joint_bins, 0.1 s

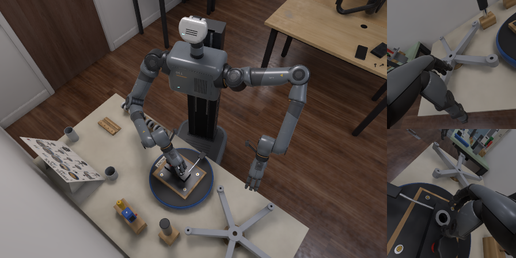R joints 25 26 -33 103 -133 71 166, 466 38 178, -2 1 -100, 53 85 0, 50, tips 18 17 124, 27 84 125, 6 84 124, -16 84 121. L joints 62 118 -100 115 -93 14 -166, 420 428 201, -1 0 -100, -100 0 1, 96, tips 17 13 122, 29 -106 123, 6 -107 125, -18 -107 121. Torso joints 613. Base. Camera 1021 328 1516, -50 -18 -84, -33 95 -1

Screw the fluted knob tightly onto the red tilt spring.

128 128 128 128 128 128 128 170 128 127 128 128 128 128 128 128 128 128 128 128 128 128 128 128 127 128 129 255 128 128 128 128 128 128 128 128 128 128 128 128 128 128 128 128
